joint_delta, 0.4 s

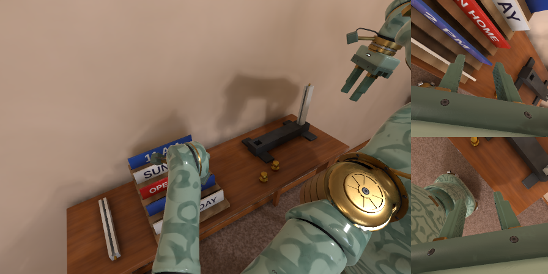R joints 119 39 -60 130 -105 117 -6, 371 -96 315, 13 29 -95, 90 -43 -1, 43. L joints 131 111 -105 137 -118 80 39, 420 405 166, 54 -19 -82, 45 -77 46, 44. Torso joints 185. Base. Camera 1 511 638, 74 -27 -61, -40 -91 -8

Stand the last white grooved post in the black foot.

R501499500500500501500500 L479624485415492364240497 B500500500
